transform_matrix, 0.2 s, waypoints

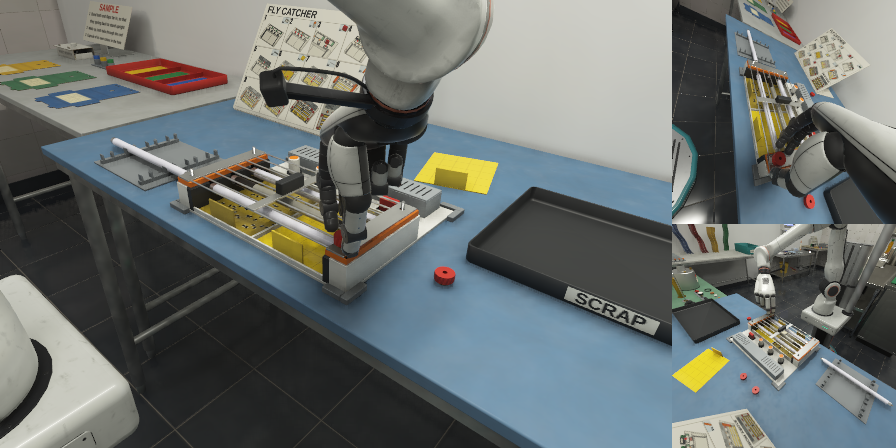R 454 -170 86, -2 1 -100, 63 78 -1, 35, tips 21 39 176, 33 96 178, 8 95 178, -14 59 85, -32 58 77. Base. Camera 69 -472 380, 67 55 -50, 64 -77 1
matrix: -0.777 0.630 -0.020 0.454 0.630 0.777 0.006 -0.170 0.019 -0.009 -1.000 0.086; gripper: 0.035; thumb: 0.021 0.039 0.176; index: 0.033 0.096 0.178; middle: 0.008 0.095 0.178; ring: -0.014 0.059 0.085; little: -0.032 0.058 0.077
base: 0.000 0.000 0.000

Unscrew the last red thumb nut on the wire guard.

matrix: -0.461 0.887 -0.008 0.453 0.887 0.461 -0.004 -0.170 0.000 -0.009 -1.000 0.087; gripper: 0.036; thumb: 0.021 0.038 0.176; index: 0.033 0.095 0.178; ring: -0.014 0.057 0.091; little: -0.030 0.055 0.082
